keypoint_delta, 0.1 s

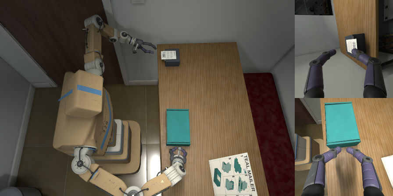R 155 1346 234, 14 76 63, 98 -2 -19, 13, tips 0 -15 146, 0 14 147. L 8 1345 960, 91 35 -24, -33 94 9, 41, tips 0 29 146, 0 -28 147. Base. Camera 1501, -2 92 39, 100 3 0

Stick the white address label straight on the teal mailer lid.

R500500500495500501504500499i500501500 L502509502504490499498498500t500499500i500501500 B500500500
